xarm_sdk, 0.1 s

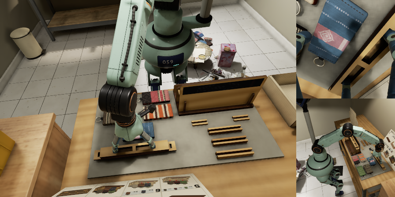R 541 -216 44, -11 0 -99, 99 0 -11, 132, tips 0 -70 146, 65 40 149, -65 40 149. Base. Camera 845 -143 612, -65 -1 -76, 9 99 -8
arm.set_servo_cartesian([540.6, -216.4, 44.2, -173.7, 0.0, 90.0])
arm.set_gripper_position(792)
arm.move_thumb(0.0, -69.7, 146.3)
arm.move_index(65.2, 39.5, 148.6)
arm.move_middle(-65.5, 39.9, 148.9)
base.move(0.0, 0.0, 0.0)

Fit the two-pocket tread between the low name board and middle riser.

arm.set_servo_cartesian([533.7, -214.2, 78.5, -173.7, 0.0, 90.0])
arm.set_gripper_position(850)
arm.move_thumb(0.0, -69.3, 146.3)
arm.move_index(75.7, 40.4, 143.1)
arm.move_middle(-74.0, 39.3, 143.9)
base.move(-0.1, 0.1, 0.0)
